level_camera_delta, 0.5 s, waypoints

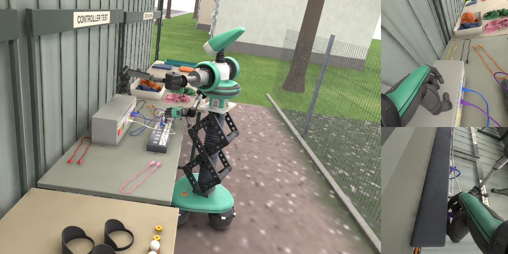R -103 766 2113, -91 32 26, -36 -32 -88, 0, tips 9 37 103, 19 58 109, 7 45 62, -10 43 56, -22 42 51. L -346 605 2008, 26 95 16, 55 -1 -84, 14, tips 17 -26 106, 17 -68 108, 6 -43 74, -10 -41 66, -21 -39 60. Base. Camera 1646, 5 36 93, 99 -13 0

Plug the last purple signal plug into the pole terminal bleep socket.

R503508501501500499500t508520488i505475480m500500501r500500501l500500500 L499500500500500500499t500500501i500500500m500500500r500500500l500500500 B500500500
